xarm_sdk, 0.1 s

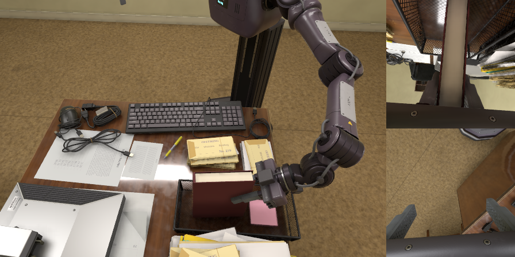R 443 -318 310, 0 0 -100, 0 100 0, 110. L 620 511 126, 67 -55 -50, 63 78 -1, 30. Camera 932 691 790, -43 -48 -76, -75 66 1
right.set_servo_cartesian([442.7, -318.4, 309.8, -179.9, -0.1, 180.0])
right.set_gripper_position(850)
left.set_servo_cartesian([619.5, 510.6, 126.0, -179.3, 60.1, 141.4])
left.set_gripper_position(231)

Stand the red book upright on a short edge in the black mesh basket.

right.set_servo_cartesian([442.4, -318.6, 309.9, -180.0, -0.1, 180.0])
left.set_servo_cartesian([619.1, 510.5, 126.7, -179.1, 60.1, 141.5])
left.set_gripper_position(454)
